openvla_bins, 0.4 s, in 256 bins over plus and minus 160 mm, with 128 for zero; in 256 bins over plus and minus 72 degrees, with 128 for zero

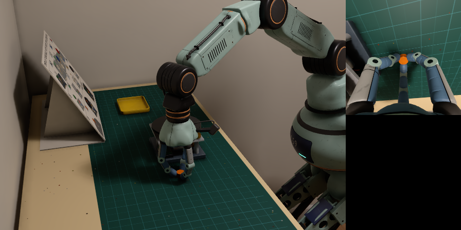R 17 145 1193, 3 91 40, -45 37 -81, 15, tips 0 -16 147, 15 8 146, -12 7 146. Base. Camera 621, -3 -92 -40

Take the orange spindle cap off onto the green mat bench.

128 128 128 128 128 128 46 128 114 133 143 138 135 115 137 135 128 128 128
